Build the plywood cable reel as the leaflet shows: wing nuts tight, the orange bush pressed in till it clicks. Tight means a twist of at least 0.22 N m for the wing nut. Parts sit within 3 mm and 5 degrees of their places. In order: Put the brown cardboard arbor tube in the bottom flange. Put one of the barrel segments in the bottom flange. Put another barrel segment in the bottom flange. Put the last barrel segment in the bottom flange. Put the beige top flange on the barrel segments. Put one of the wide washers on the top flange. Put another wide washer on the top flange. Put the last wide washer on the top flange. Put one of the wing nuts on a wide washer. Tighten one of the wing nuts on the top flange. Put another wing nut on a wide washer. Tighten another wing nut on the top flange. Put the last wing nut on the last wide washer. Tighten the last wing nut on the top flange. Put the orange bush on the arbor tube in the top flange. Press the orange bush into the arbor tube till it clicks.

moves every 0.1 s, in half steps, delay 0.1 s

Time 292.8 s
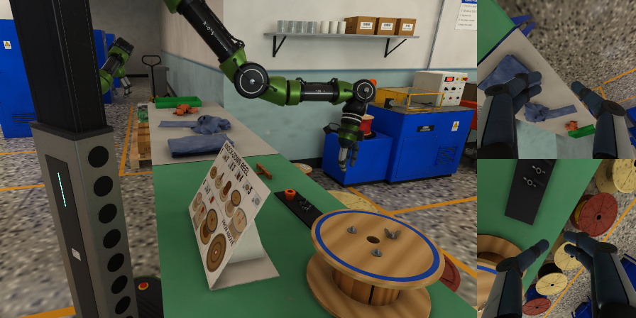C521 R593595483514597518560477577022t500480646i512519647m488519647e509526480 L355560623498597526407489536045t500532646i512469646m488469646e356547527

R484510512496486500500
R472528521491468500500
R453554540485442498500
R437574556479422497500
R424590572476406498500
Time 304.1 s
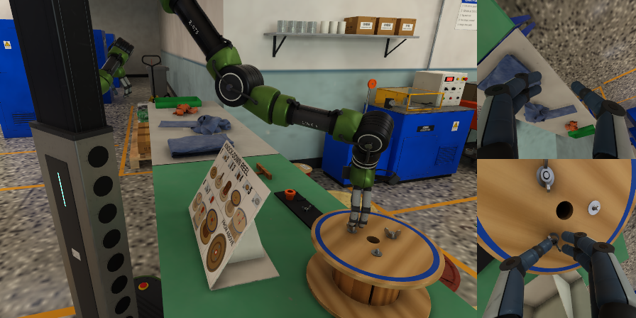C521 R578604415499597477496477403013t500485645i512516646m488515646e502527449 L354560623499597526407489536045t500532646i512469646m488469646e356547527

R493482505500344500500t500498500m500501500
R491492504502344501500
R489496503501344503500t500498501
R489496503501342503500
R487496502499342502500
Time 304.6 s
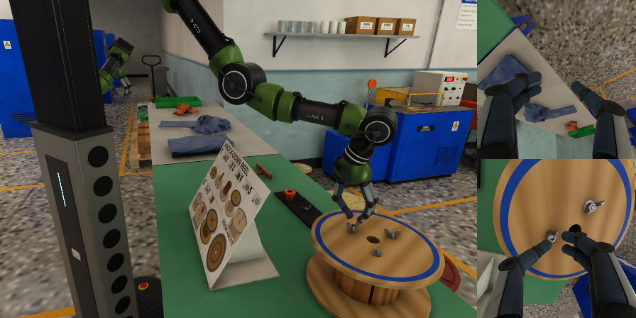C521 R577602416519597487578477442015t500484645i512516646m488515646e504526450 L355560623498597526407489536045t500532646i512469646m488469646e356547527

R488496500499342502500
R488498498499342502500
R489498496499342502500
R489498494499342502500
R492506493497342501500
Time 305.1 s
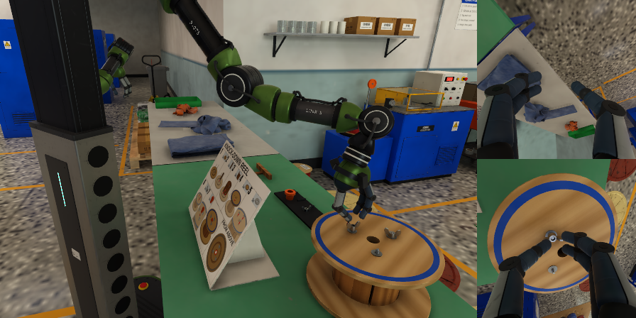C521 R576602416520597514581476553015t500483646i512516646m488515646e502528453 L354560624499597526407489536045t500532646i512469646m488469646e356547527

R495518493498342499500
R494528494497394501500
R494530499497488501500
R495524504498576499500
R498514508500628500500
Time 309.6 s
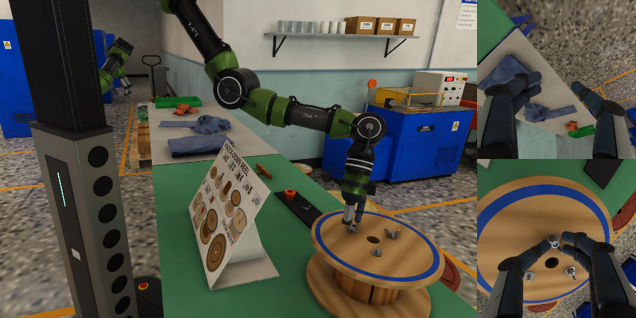C521 R576607416516597518562476575016t500483645i512516646m488516647e500529454 L354560623499597526407489536045t500532646i512469646m488469646e356547527

R502500505501658503500t500500501
R503498504502658501500
R503498504504656502500t500501500
R504498502504656502500t500502500
R503498499504658502500
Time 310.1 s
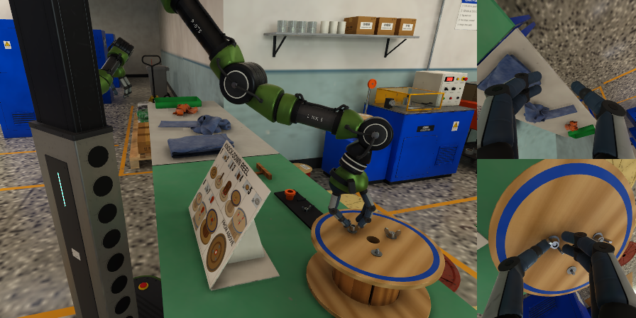C521 R577607417524597495595476479017t500482646i512516646m488516647e505526451 L354560623499597526407489536045t500532646i512469646m488469646e356547527

R503498499504658502500
R504498497502658501500t500502499
R503498495503658499500
R503498495503658499500t500502499
R501498494503658499500t500502499
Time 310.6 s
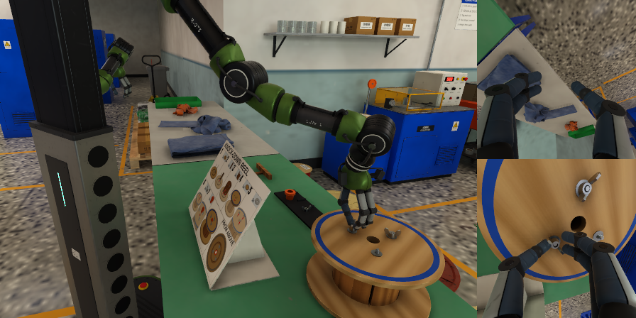C521 R578607416506597477524476406016t500483646i512516646m488516647e505525449 L354560623499597526407489536045t500532646i512469646m488469646e356547527

R498496495503642499500t500503499
R496484498503562499500
R495472502501466498500
R493466505501392498500
R492468507500358500500
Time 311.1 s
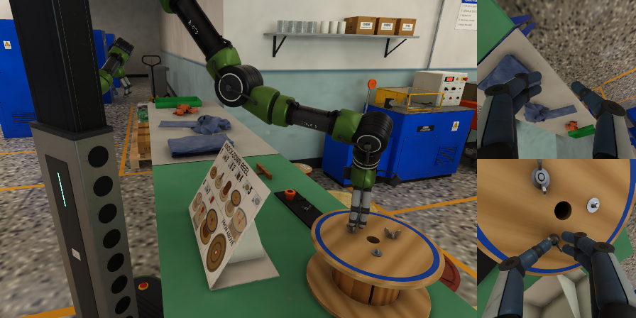C521 R578605415495597478477477405015t500484645i512516646m488516647e502527450 L355560623498597526407489536045t500532646i512469646m488469646e356547527

R491478509500346500500t500499500
R492486507500344500500
R490494506499342502500
R488496505499342502500
R487498502498342504500
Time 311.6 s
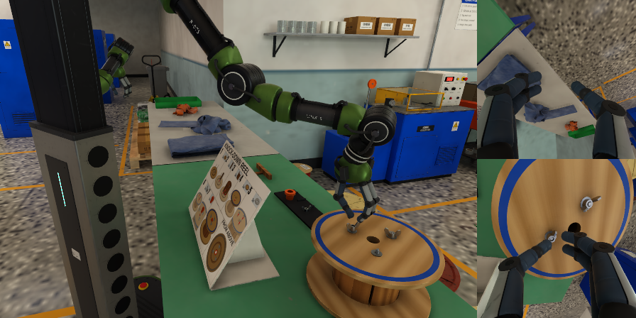C521 R578602416519597484572475435015t500484645i512516646m488516647e503526450 L354560623498597526407489536045t500532646i512469646m488469646e356547527

R488498500498344504500
R488498498498344504500
R488498498498342504500
R489498496498342504500
R491500495497342501500
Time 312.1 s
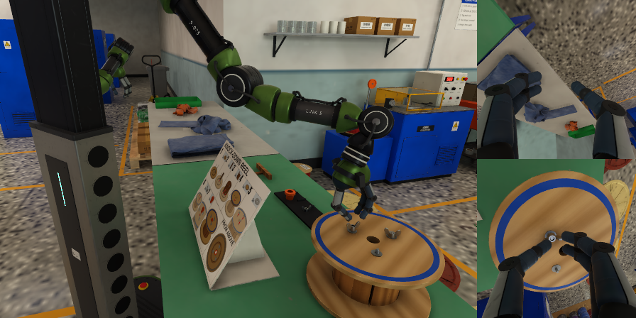C521 R576602417523597508591476534015t500484645i512516646m488516647e503528453 L354560623498597526407489536045t500532646i512469646m488469646e356547527

R493510492497342501500
R493524492497358501500
R494528494497440501500
R495530502497534501500t500498501
R497520505500606500500
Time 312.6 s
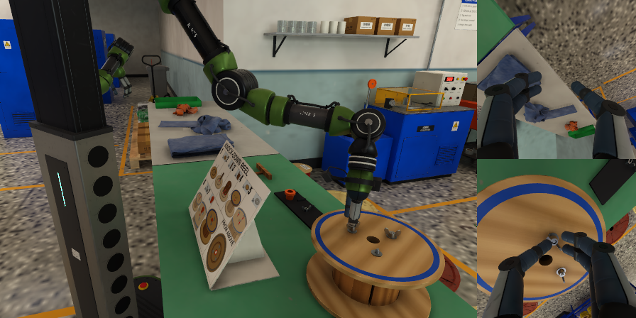C521 R576605416509597522535477591015t500484645i512516646m488516647e499530454 L354560624499597526407489536045t500532646i512469646m488469646e356547527

R498512508500640500500
R499502506500654500500
R499500506502658501500
R502498505502658501500t500501500m500499500
R503498504504658502500
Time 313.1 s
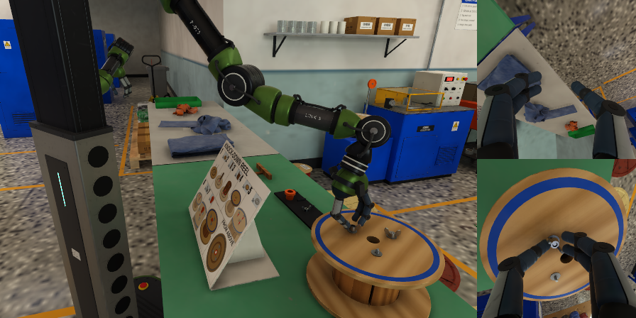C521 R577607417524597505595476521017t500482646i512516646m488516647e503527452 L354560623499597526407489536045t500532646i512469646m488469646e356547527

R504498502504658502500
R504498500504658502500t500502500
R503498499504658502500
R504498497504658502500
R502498496503658499500
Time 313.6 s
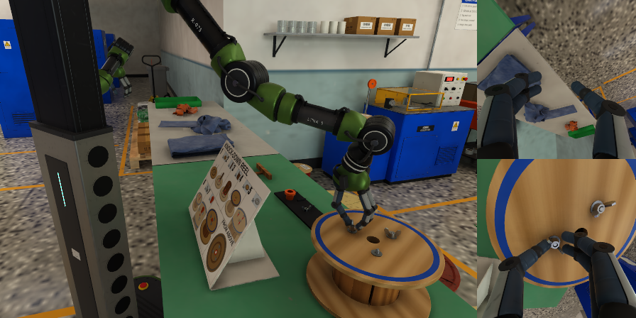C521 R578608417515597482562476425016t500483646i512516646m488516647e506524450 L354560623499597526407489536045t500532646i512469646m488469646e356547527

R503498495503658499500t500502499
R499498493503658499500
R498496495503642499500
R496484498503560499500t500502499
R496472503501466498500
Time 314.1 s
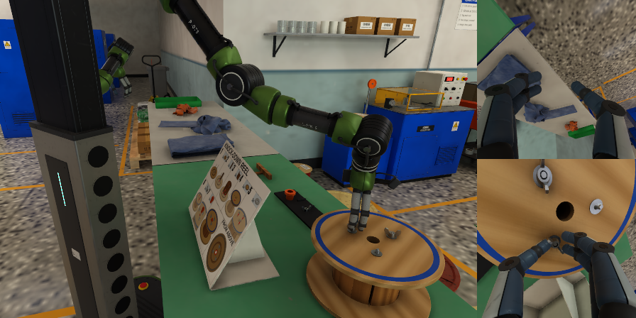C521 R578607415492597478466477409016t500483646i512516646m488516647e503527449 L354560623498597526407489536045t500532646i512469646m488469646e356547527

R494466506501392498500
R492468507498358499500
R489478508500346500500t500500501
R489488508499344502500t500499501
R490494506501344503500
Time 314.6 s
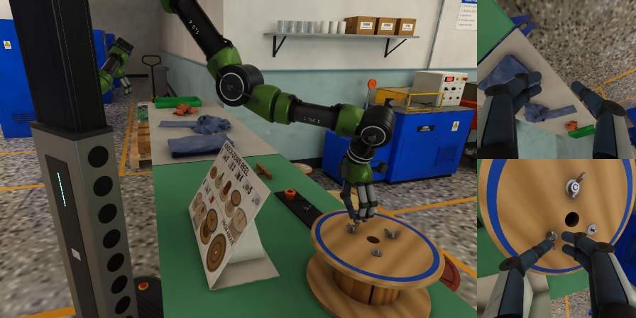C521 R578602416510597478537476410014t500484645i512516646m488516647e502527450 L354560623499597526407489536045t500532646i512469646m488469646e356547527

R489496503501344503500t500499500
R489496503499342502500
R488498500499342502500
R487498499498342504500
R489498496496342503500
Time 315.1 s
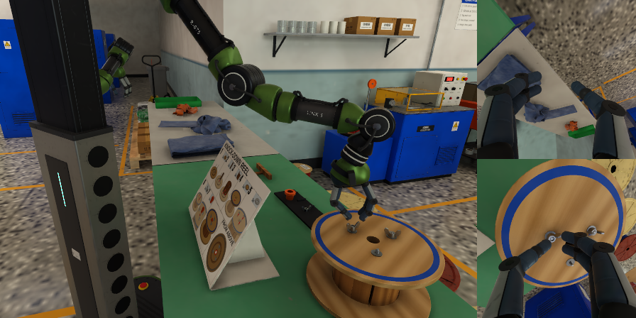C521 R577602417525597498597475492015t500483646i512516646m488515647e503527451 L355560623498597526407489536045t500532646i512469646m488469646e356547527

R489498496496342503500
R490500492497342501500
R492510493497342501500
R493522492497350501500
R495520493497390501500
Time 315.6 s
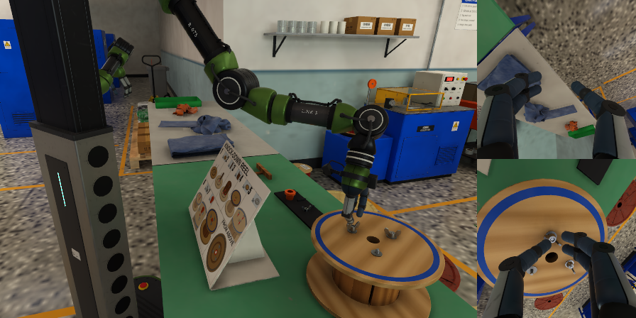C521 R576603416513597520551476583015t500483646i512516646m488515647e500530454 L354560624499597526407489536045t500532646i512469646m488469646e356547527

hold
hold
R498500499498492499500
hold
R497498501
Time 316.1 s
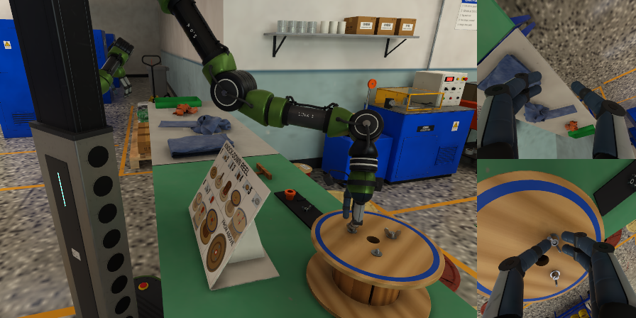C521 R575605415504597522517477596016t500483646i512516646m488515647e498531455 L354560623498597526407489536045t500532646i512469646m488469646e356547527

hold
R497504501500528500500
R498512504500574500500
R497514505500618500500
R498512508500644500500
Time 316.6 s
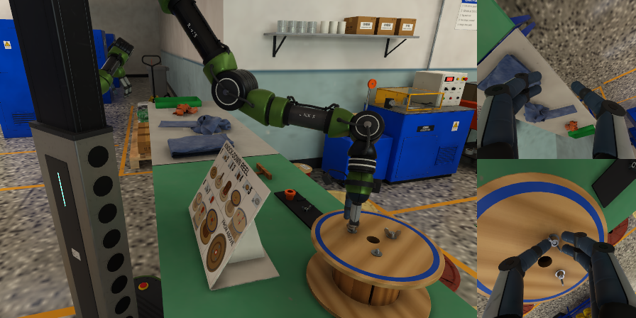C521 R576606416509597521537477590016t500483646i512516646m488515647e499530454 L354560623499597526407489536045t500532646i512469646m488469646e356547527

R499506506500654500500
R499500506502656501500
R500498504502658501500t500502500
R501498503502658501500
R504498502502658501500t500502499
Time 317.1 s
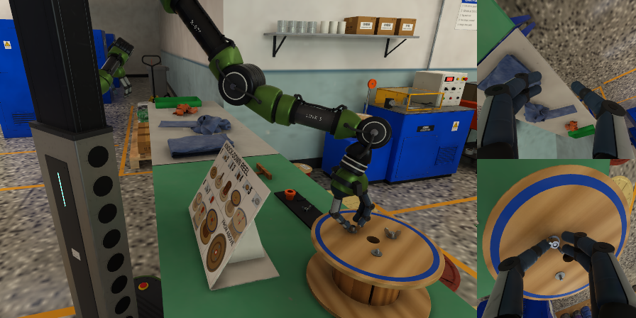C521 R577608417524597502596476510016t500482646i512516646m488516647e504527452 L354560623499597526407489536045t500532646i512469646m488469646e356547527

R504498500504658502500
R503498499504658502500t500502499
R504498497504658502500
R502498496503658499500
R502498496503658499500
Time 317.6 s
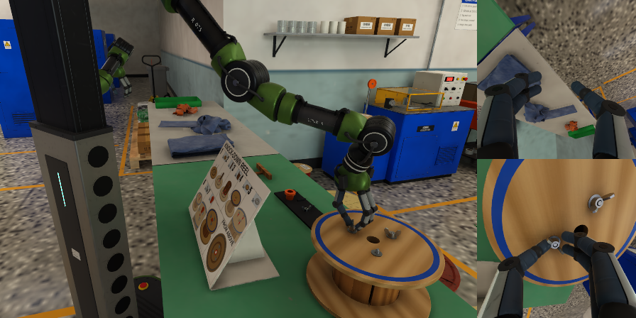C521 R578608416513597480553476418016t500483645i512516646m488516647e506524449 L354560623499597526407489536045t500532646i512469646m488469646e356547527

R501498494503658499500
R499498493503658499500
R497490496503606499500t500503500
R497478501501512498500
R495468504501424498500
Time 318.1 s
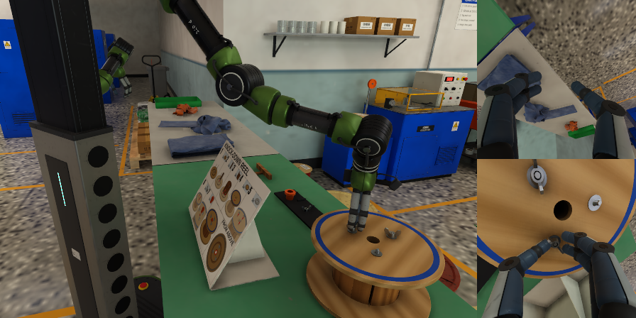C521 R578607415491597479463477410016t500483646i512516646m488516647e502527449 L354560624498597526407489536045t500532646i512469646m488469646e356547527

R493466505500372500500
R492472507500350500500t500501499
R489482508500344500500t500499500
R489490508501342503500t500498500
R488496505501342503500
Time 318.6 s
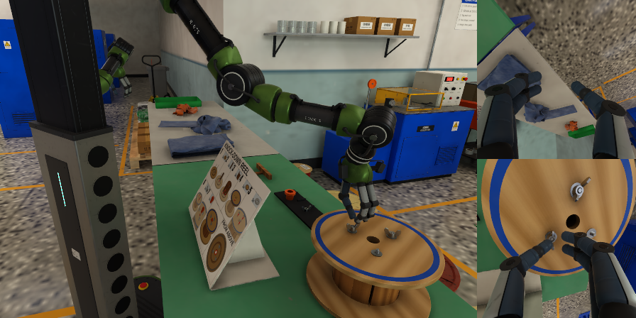C521 R578602416512597479546476415014t500485645i512516646m488515647e503526450 L354560623499597526407489536045t500532646i512469646m488469646e356547527

R489496503500342504500
R487498502500342504500
R488498500499342502500
R488498498499342502500
R489498496499342502500
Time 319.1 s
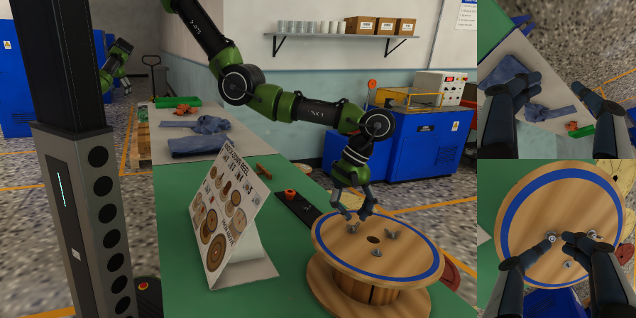C521 R577602417524597501597476503015t500484645i512516646m488515647e504527452 L355560623498597526407489536045t500532646i512469646m488469646e356547527

R489498494498342504500
R492504493496342503500
R493518492497342501500
R494528494497394501500
R495530497497488501500
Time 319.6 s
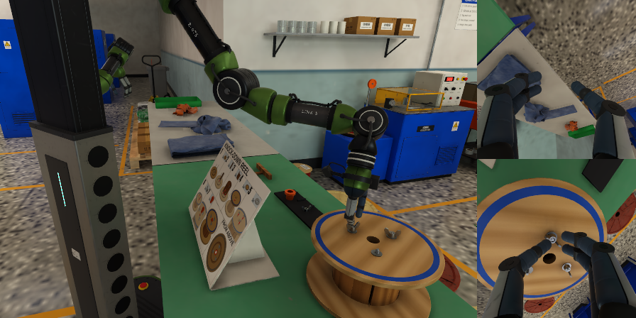C521 R576604416510597521542477588015t500483645i512516646m488515647e500530454 L354560623499597526407489536045t500532646i512469646m488469646e356547527

R495524504498576499500
R498514508500630500500
R498506508500650500500
R499502506500656500500
R500500504500656500500
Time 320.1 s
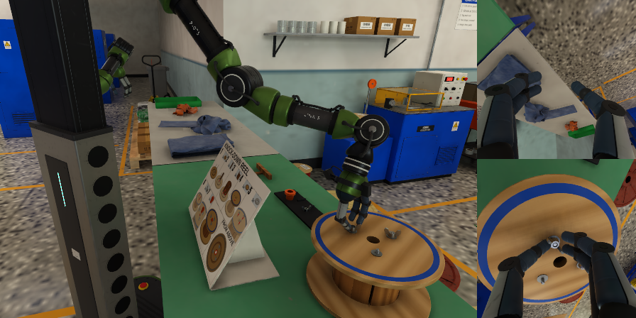C521 R576608417520597512583476551016t500483646i512516646m488516647e502528453 L354560623499597526407489536045t500532646i512469646m488469646e356547527

R501498503502658501500
R504498502502658501500
R504498502504658502500t500502500
R503498499504658502500
R504498497503658499500
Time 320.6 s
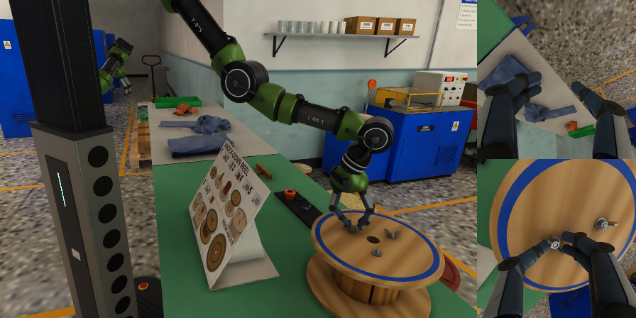C521 R577608417520597487583476449016t500483646i512516646m488516647e506525450 L354560623499597526407489536045t500532646i512469646m488469646e356547527

R503498495503658499500
R501498494503658499500
R501498494503658499500t500502499
R499498493503658499500
R497492496503606499500
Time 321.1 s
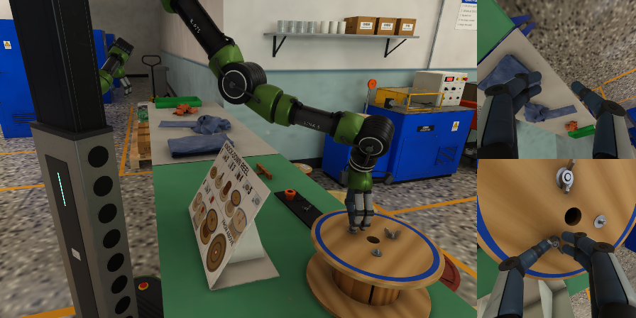C521 R578608415495597477481476405016t500483646i512516646m488516647e503526449 L354560624498597526407489536045t500532646i512469646m488469646e356547527

R496478500503512499500
R494468503501424498500
R492464507501372498500t500502499
R491472509500352500500
R491482509499344502500t500499500
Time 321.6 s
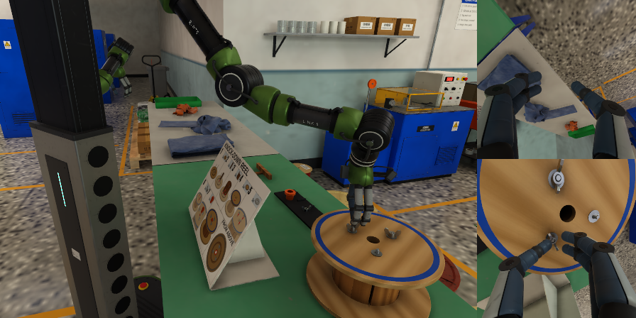C521 R578603416505597477516477404014t500485645i512516646m488516647e502527450 L354560623499597526407489536045t500532646i512469646m488469646e356547527

R490492506499342502500
R488496505501342503500t500499501
R489498503501342503500
R489496503500342504500
R488496500498342504500
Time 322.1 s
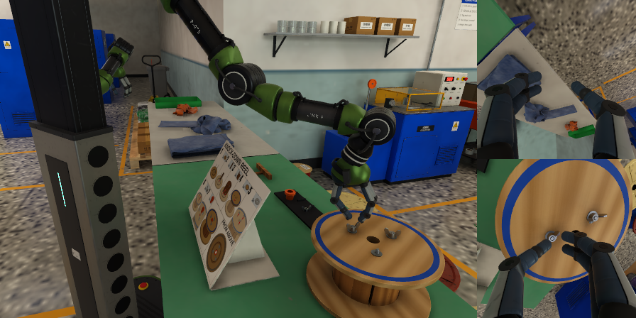C521 R577602416522597491589476461015t500484646i512516646m488515647e504526451 L355560623498597526407489536045t500532646i512469646m488469646e356547527

R488498498498342504500
R489498496499342502500
R489498494499342502500
R492504493497342501500
R493518492497342501500
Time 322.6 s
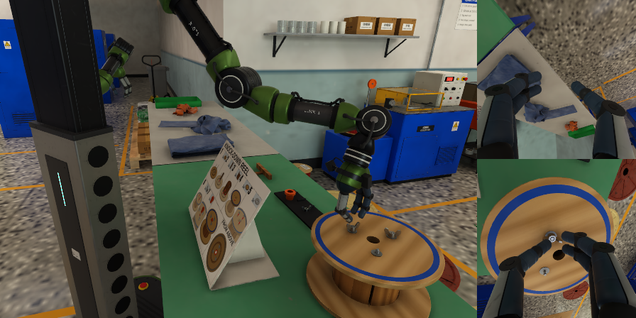C521 R576602416519597515575476562015t500484646i512516646m488515647e502529453 L354560624498597526407489536045t500532646i512469646m488469646e356547527

R493524492496368503500
R495516493497416501500
hold
R498502499498486499500t500499500
hold
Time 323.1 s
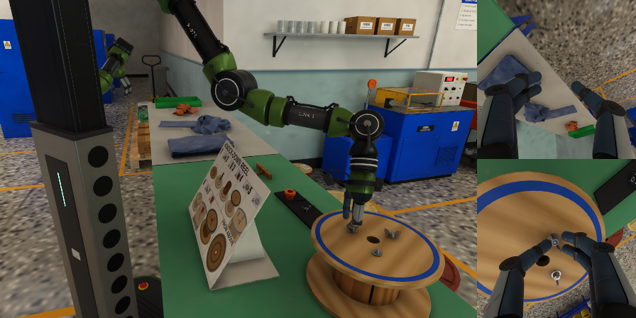C521 R575605415504597522518477596015t500484646i512516646m488515647e499531454 L355560623498597526407489536045t500532646i512469646m488469646e356547527

hold
R495506504501548498500
R496514507501598498500
R498514508501636498500
R499510506502650501500
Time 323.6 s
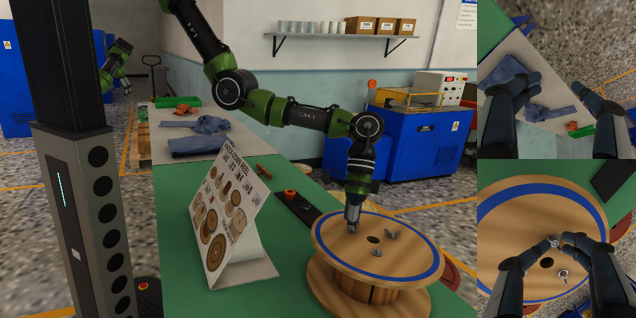C521 R575607416511597520545477586016t500482646i512516646m488515647e499530454 L354560624499597526407489536045t500532646i512469646m488469646e356547527

R499502506502656501500 L498500499
R500500504502658501500
R502498505502658501500t500502500
R503498504501658503500
R504498502504658502500
